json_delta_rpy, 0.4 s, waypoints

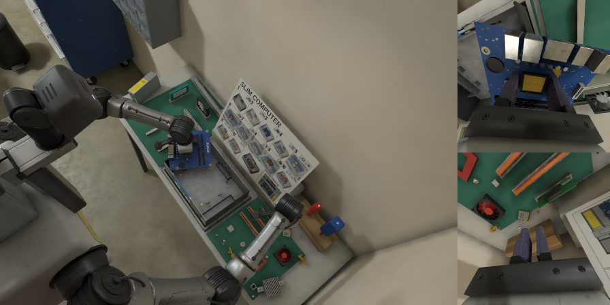R 605 -370 119, 13 -7 -99, 49 87 0, 12. L 506 90 108, 4 -3 -100, 57 82 0, 50. Base. Camera 192 -389 1254, 34 28 -90, 75 -66 8

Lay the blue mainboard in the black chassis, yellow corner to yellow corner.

{"right": {"position": {"x": 0.3, "y": -0.2, "z": -0.6}}, "left": {"position": {"x": 0.1, "y": 0.0, "z": -0.9}, "rotation": {"roll": -0.1, "pitch": 0.0, "yaw": 0.4}, "grip": 0.08}}
